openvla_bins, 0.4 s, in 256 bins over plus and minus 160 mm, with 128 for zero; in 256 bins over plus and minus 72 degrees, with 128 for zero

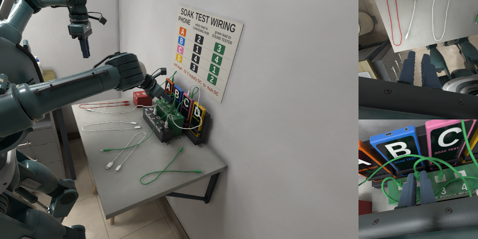R -54 -101 970, 56 39 73, 51 53 -68, 9. L -391 -275 852, -6 83 56, 9 56 -82, 13. Base. Camera 606, 14 -82 -55

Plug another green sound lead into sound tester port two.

128 131 131 128 128 128 1 128 128 128 128 128 128 29 128 128 128
